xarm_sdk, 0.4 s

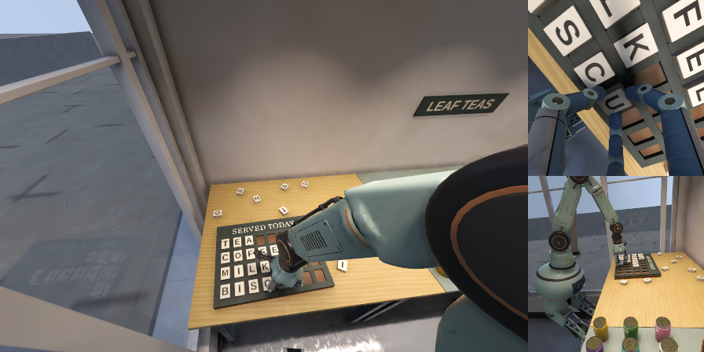R 271 187 39, 2 7 -100, 71 -70 -4, 31, tips 0 -24 146, 19 10 146, -21 12 146. Base. Camera 62 220 671, 74 9 -66, 12 -99 0
arm.set_servo_cartesian([270.8, 186.6, 39.0, -177.7, -3.5, 45.5])
arm.set_gripper_position(184)
arm.move_thumb(0.0, -23.9, 146.4)
arm.move_index(19.3, 10.2, 146.0)
arm.move_middle(-21.3, 11.8, 146.1)
base.move(0.0, 0.0, 0.0)

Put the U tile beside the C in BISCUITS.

arm.set_servo_cartesian([271.0, 186.6, 46.2, -177.7, -3.5, 46.2])
arm.set_gripper_position(241)
arm.move_thumb(0.0, -28.5, 146.2)
arm.move_index(23.5, 12.6, 146.0)
arm.move_middle(-25.7, 14.0, 146.2)
base.move(-0.2, 0.0, 0.0)
